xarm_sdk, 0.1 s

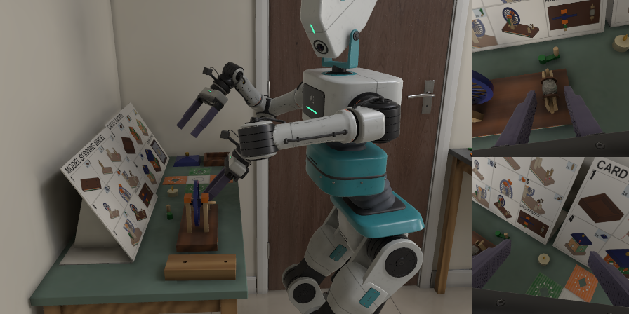R 515 -254 994, 66 24 -71, 34 -94 0, 128. L 472 -32 824, 66 -7 -75, -10 -99 0, 46. Base. Camera 524 1203 1354, -11 -94 -31, -99 13 -2
right.set_servo_cartesian([514.5, -254.3, 993.6, 179.8, -45.0, 20.3])
right.set_gripper_position(850)
left.set_servo_cartesian([471.8, -32.1, 823.8, -180.0, -41.4, -5.8])
left.set_gripper_position(308)
base.move(0.0, 0.0, 0.0)

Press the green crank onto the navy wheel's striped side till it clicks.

right.set_servo_cartesian([514.5, -254.3, 993.5, 179.8, -45.1, 20.3])
left.set_servo_cartesian([468.4, -31.4, 842.9, -180.0, -41.3, -5.1])
base.move(0.0, 0.1, 0.0)
